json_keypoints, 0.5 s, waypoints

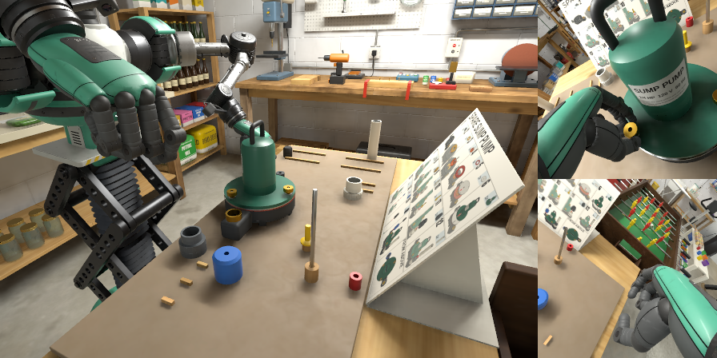R 535 -359 1125, 0 1 -100, 100 7 0, 14, tips 18 26 107, 17 68 108, 7 43 74, -10 41 66, -22 39 60. L 436 114 913, 10 -14 -99, -99 -12 -8, 21, tips 16 -27 125, 24 -62 126, 6 -63 126, -10 -40 66, -22 -39 59. Base. Camera 794 -582 1254, -38 82 -43, 91 41 -3
{"right": {"points": [535.1, -359.4, 1244.8, 517.9, -359.8, 1124.9, 551.9, -357.4, 1124.8], "thumb": [17.6, 26.4, 106.6], "index": [17.5, 67.7, 107.9], "middle": [6.5, 43.3, 74.5], "ring": [-10.0, 40.6, 66.0], "little": [-21.7, 38.7, 59.7]}, "left": {"points": [424.0, 130.2, 1031.0, 415.9, 111.2, 911.0, 455.9, 116.2, 914.4], "thumb": [16.3, -27.0, 124.9], "index": [24.1, -61.5, 125.9], "middle": [6.3, -63.5, 125.5], "ring": [-9.8, -39.8, 65.9], "little": [-21.7, -39.4, 59.4]}, "base": [0.0, 0.0, 0.000]}

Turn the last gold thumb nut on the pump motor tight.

{"right": {"points": [536.0, -360.4, 1244.5, 518.6, -360.8, 1124.5, 552.8, -358.5, 1124.4], "thumb": [17.6, 25.5, 107.6], "index": [17.6, 67.5, 107.9], "middle": [6.5, 43.3, 73.7], "ring": [-10.0, 40.4, 65.5], "little": [-21.5, 38.6, 59.7]}, "left": {"points": [415.1, 112.5, 1031.2, 430.2, 103.1, 912.0, 441.2, 123.1, 914.0], "thumb": [15.9, -35.8, 123.4], "index": [23.2, -56.8, 125.0], "middle": [6.1, -58.5, 124.7], "ring": [-9.8, -39.9, 65.5], "little": [-21.6, -39.5, 59.4]}, "base": [0.2, -0.5, 0.000]}
